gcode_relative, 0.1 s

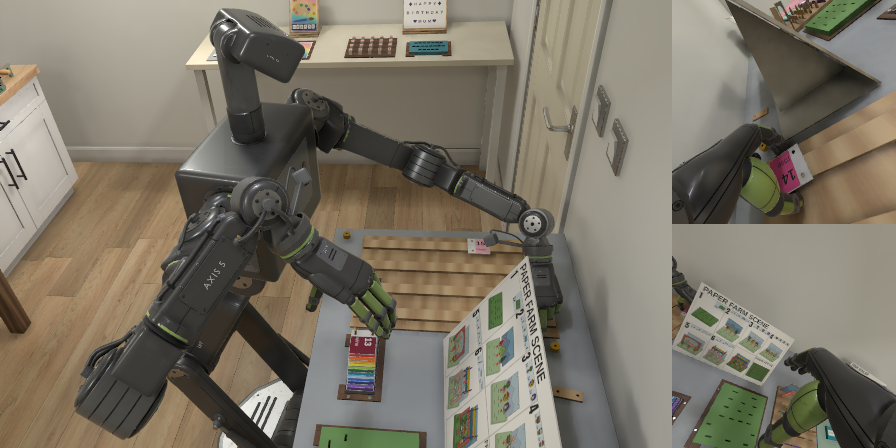R 302 -308 420, 0 0 -100, 100 0 0, 96, tips 15 -12 123, 21 106 124, 4 106 125, -13 107 122, -28 104 102. L 580 111 20, 0 0 -100, -28 96 -1, 65, tips 15 -7 124, 24 -87 125, 6 -87 125, -10 -40 66, -21 -39 59. Base. Camera 506 -874 1069, -27 73 -63, 95 30 -7

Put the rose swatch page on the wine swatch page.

T2 G91 G1 X0.1 Y0.1 Z0.4 A0.0 B0.0 C0.0 S44.2
